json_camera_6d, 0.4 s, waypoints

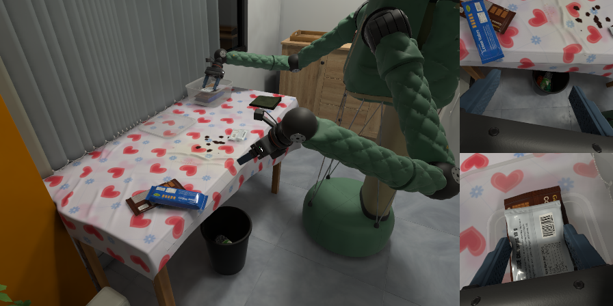R -125 -403 1729, -34 93 -11, -85 -26 45, 68. L 68 3 872, -51 35 79, 67 -42 61, 89. Base. Camera 1430, -3 -84 -54
{"right": {"position": [-0.125, -0.403, 1.729], "rotation": [-0.393, -0.244, -0.887, -0.855, -0.259, 0.450], "gripper": 0.068}, "left": {"position": [0.068, 0.003, 0.872], "rotation": [-0.542, -0.840, 0.023, 0.671, -0.416, 0.614], "gripper": 0.089}, "base": [0.000, 0.000, 0.000]}

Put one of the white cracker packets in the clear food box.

{"right": {"position": [-0.124, -0.392, 1.736], "rotation": [-0.389, -0.242, -0.889, -0.855, -0.265, 0.446], "gripper": 0.101}, "left": {"position": [0.067, 0.003, 0.872], "rotation": [-0.542, -0.840, 0.024, 0.671, -0.416, 0.614], "gripper": 0.089}, "base": [0.000, 0.000, 0.000]}
